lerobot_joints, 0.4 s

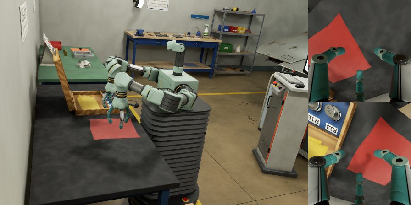R joints 104 9 -85 90 -119 122 133, 465 21 103, 0 -3 -100, 4 100 -3, 79, tips 0 -48 146, 41 23 146, -42 24 146. L joints 111 50 -96 103 -117 120 100, 476 277 102, 1 2 -100, 4 100 2, 79, tips 0 48 147, 41 -24 147, -41 -24 147. Torso joints 247. Base. Camera 829 1584 761, -36 -86 -36, -93 34 10
{"right_j1.pos": 103.9, "right_j2.pos": 8.7, "right_j3.pos": -85.1, "right_j4.pos": 89.8, "right_j5.pos": -118.8, "right_j6.pos": 122.2, "right_j7.pos": 132.6, "right_grip.pos": 56, "right_thumb_x.pos": 0.0, "right_thumb_y.pos": -47.9, "right_thumb_z.pos": 146.3, "right_index_x.pos": 41.0, "right_index_y.pos": 23.5, "right_index_z.pos": 146.0, "right_middle_x.pos": -41.5, "right_middle_y.pos": 23.7, "right_middle_z.pos": 146.1, "left_j1.pos": 111.0, "left_j2.pos": 49.6, "left_j3.pos": -96.1, "left_j4.pos": 103.3, "left_j5.pos": -116.9, "left_j6.pos": 120.2, "left_j7.pos": 100.2, "left_grip.pos": 56, "left_thumb_x.pos": 0.0, "left_thumb_y.pos": 47.7, "left_thumb_z.pos": 146.7, "left_index_x.pos": 41.3, "left_index_y.pos": -23.8, "left_index_z.pos": 146.8, "left_middle_x.pos": -41.1, "left_middle_y.pos": -23.6, "left_middle_z.pos": 146.7, "t1.pos": 246.6, "forward.pos": 0.0, "left.pos": 0.0, "turn_left.pos": 0.0}

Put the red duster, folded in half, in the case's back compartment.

{"right_j1.pos": 97.7, "right_j2.pos": 8.7, "right_j3.pos": -86.8, "right_j4.pos": 92.0, "right_j5.pos": -122.3, "right_j6.pos": 118.0, "right_j7.pos": 136.8, "right_grip.pos": 56, "right_thumb_x.pos": 0.0, "right_thumb_y.pos": -48.3, "right_thumb_z.pos": 146.2, "right_index_x.pos": 41.3, "right_index_y.pos": 23.6, "right_index_z.pos": 146.1, "right_middle_x.pos": -41.9, "right_middle_y.pos": 23.8, "right_middle_z.pos": 146.2, "left_j1.pos": 103.5, "left_j2.pos": 50.4, "left_j3.pos": -95.6, "left_j4.pos": 106.1, "left_j5.pos": -119.4, "left_j6.pos": 114.0, "left_j7.pos": 105.2, "left_grip.pos": 56, "left_thumb_x.pos": 0.0, "left_thumb_y.pos": 47.1, "left_thumb_z.pos": 146.7, "left_index_x.pos": 40.8, "left_index_y.pos": -23.8, "left_index_z.pos": 146.8, "left_middle_x.pos": -41.0, "left_middle_y.pos": -23.4, "left_middle_z.pos": 146.7, "t1.pos": 246.5, "forward.pos": 0.0, "left.pos": 0.1, "turn_left.pos": 0.0}
